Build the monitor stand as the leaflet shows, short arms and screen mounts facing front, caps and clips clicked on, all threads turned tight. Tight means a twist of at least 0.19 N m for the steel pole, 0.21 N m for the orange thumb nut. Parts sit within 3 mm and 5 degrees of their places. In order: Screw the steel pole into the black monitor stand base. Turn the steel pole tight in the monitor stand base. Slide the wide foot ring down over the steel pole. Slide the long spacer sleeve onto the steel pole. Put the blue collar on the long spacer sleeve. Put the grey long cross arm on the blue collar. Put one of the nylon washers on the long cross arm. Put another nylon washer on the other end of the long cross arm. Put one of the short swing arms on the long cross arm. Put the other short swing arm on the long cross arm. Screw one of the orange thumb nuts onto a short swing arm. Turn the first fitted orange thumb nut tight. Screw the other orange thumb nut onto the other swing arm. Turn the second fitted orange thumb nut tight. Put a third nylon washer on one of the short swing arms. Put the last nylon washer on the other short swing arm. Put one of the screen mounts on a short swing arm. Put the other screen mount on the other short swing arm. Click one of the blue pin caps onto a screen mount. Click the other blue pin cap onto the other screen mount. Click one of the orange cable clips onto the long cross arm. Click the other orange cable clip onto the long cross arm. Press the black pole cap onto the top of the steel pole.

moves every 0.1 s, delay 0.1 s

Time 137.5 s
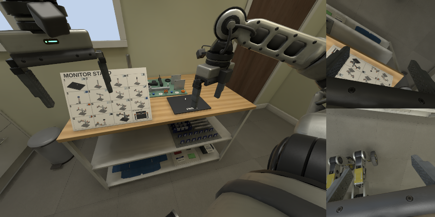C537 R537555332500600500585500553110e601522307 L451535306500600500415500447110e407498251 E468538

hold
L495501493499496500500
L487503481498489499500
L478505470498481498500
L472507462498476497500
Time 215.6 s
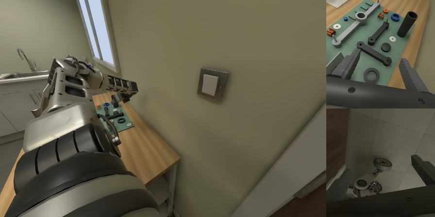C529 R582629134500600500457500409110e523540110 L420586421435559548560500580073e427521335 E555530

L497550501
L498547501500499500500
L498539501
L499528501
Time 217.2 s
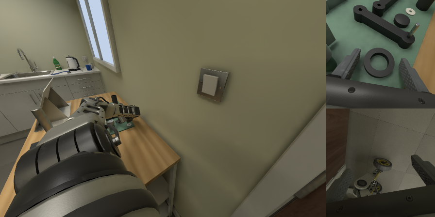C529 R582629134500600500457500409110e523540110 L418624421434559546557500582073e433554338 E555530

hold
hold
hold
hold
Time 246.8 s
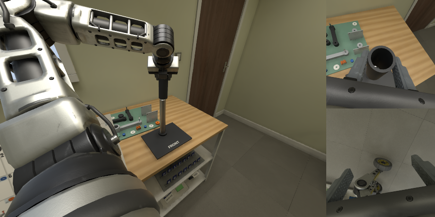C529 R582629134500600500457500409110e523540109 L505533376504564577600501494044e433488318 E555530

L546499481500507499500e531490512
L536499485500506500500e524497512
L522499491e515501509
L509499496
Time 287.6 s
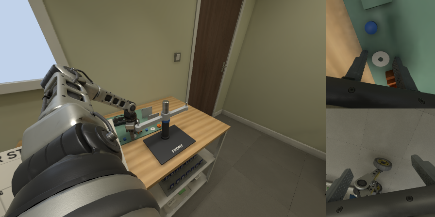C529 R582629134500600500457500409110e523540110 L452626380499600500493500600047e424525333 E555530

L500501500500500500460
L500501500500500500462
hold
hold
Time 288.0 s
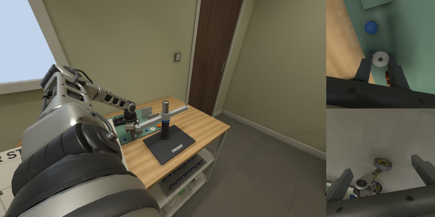C529 R582629134500600500457500409110e523540110 L452626380499600500493500600029e423525333 E555530

hold
L501499500
L501487500
L500473501
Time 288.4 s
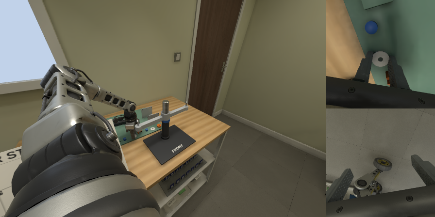C529 R582629134500600500457500409110e523540109 L452624379499600500493500600029e423523332 E555530

L500459500
L500452500
L500448500
L501448499499501499500
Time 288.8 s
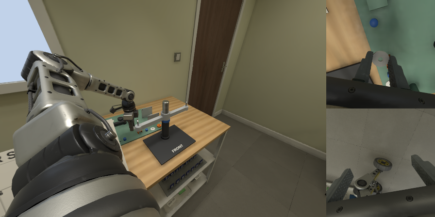C529 R582629134500600500457500409110e523540109 L452604380499600501493499600029e420513326 E555530

L505450494499505500500
L510452489500508500500
L516456482500513500500
L521460476499517500500e497483484
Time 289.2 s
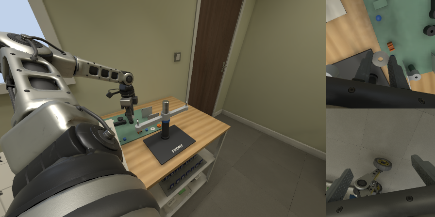C529 R582629134500600500457500409110e523540109 L456583375500600501506499600029e417505318 E555530

L524464472499520500500
L526468470500522500500
L529479468500524499500
L530490466499524500500
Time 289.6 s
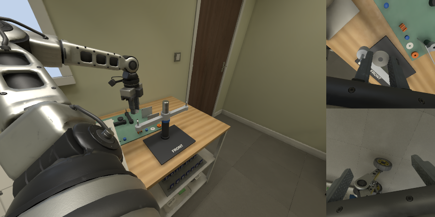C529 R582629134500600500457500409110e523540110 L468569361499600501538499592029e416500313 E555530

L525497471499521500500
L519500479500516500500
L510500489500508499500
L503500497
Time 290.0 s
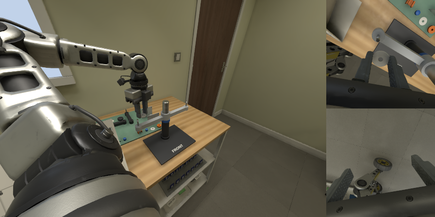C529 R582629134500600500457500409110e523540109 L476568352499600501559500581029e416501314 E555530

hold
hold
hold
hold
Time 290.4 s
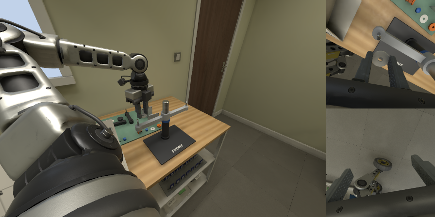C529 R582629134500600500457500409110e523540109 L476568352500600501559500581029e416501314 E555530

L501501500
Le503497501
hold
hold
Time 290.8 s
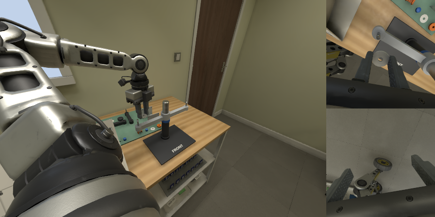C529 R582629134500600500457500409110e523540109 L476569352500600500559500581029e416501314 E555530

hold
L489502503
L480504505
L481506505
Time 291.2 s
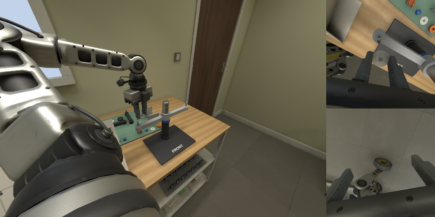C529 R582629134500600500457500409110e523540109 L473569352500600500559500581029e415501313 E555530

L488508504500500501500
L494510502
L498510500
L499506500
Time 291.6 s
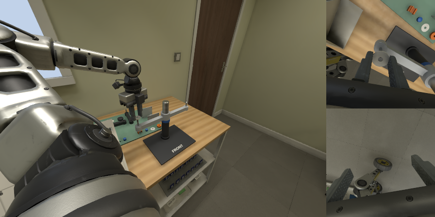C529 R582629134500600500457500409110e523540109 L469573354499600500559500581029e414501311 E555530

L500502500
hold
hold
hold
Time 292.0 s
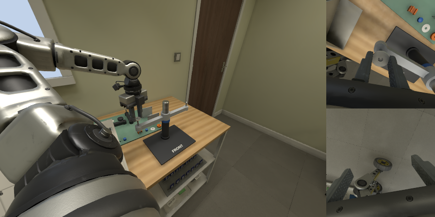C529 R582629134500600500457500409110e523540109 L469574354499600500559500581029e414501311 E555530

hold
hold
L500501500
L500504500
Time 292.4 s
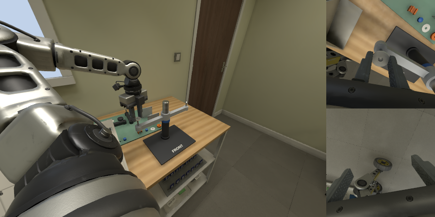C529 R582629134500600500457500409110e523540109 L469574354499600500559500581029e414501311 E555530

L500505500
L500505500
L500505500
L500506500
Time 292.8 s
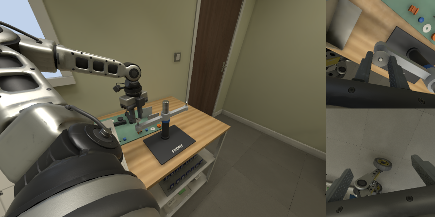C529 R582629134500600500457500409110e523540109 L469576354499600500559500581029e414502312 E555530

L500505500
L500505500
L500505500
L500505500
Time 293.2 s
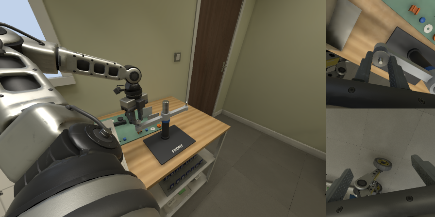C529 R582629134500600500457500409110e523540109 L469579354499600500559500581029e414502312 E555530

L500505500
L500505500
L500505500
L500505500
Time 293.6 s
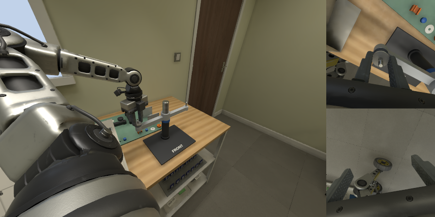C529 R582629134500600500457500409110e523540109 L469581354499600500559500581029e414503313 E555530

L500506500
L500506500
L500505500
L500504500
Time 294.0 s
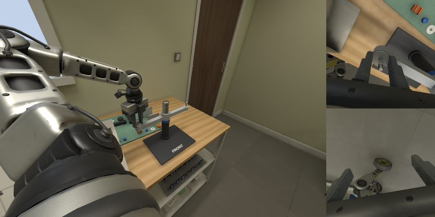C529 R582629134500600500457500409110e523540109 L469583354499600500559500581029e415503314 E555530

L500505500
L500506500500501500500
L500506500
L500500500500500500500
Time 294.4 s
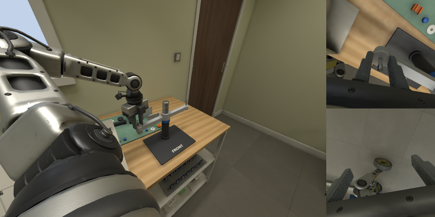C529 R582629134500600500457500409110e523540110 L469585354500600501560499580028e415504314 E555530

hold
hold
hold
hold
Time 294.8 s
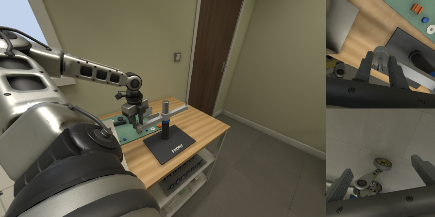C529 R582629134500600500457500409110e523540110 L469585354499600501559500580028e415504314 E555530

hold
L499500499500500500519
hold
hold
